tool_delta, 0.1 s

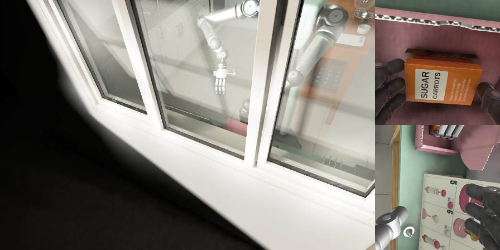R 115 1060 1289, -5 88 -46, -31 -46 -83, 67, tips 0 -45 145, 23 40 147, 0 40 147, -23 40 146. L 234 1308 1074, -2 99 -10, 87 -3 -49, 84, tips 0 56 145, 23 -45 147, 0 -46 147, -23 -46 147. Base. Camera 1365, -8 72 69, 99 11 0

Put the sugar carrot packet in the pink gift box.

R500500500500500500485t500506500i500489500m500489500r500488500 L499499487500500500508t500505500i500495500m500495500r500495500 B500500500
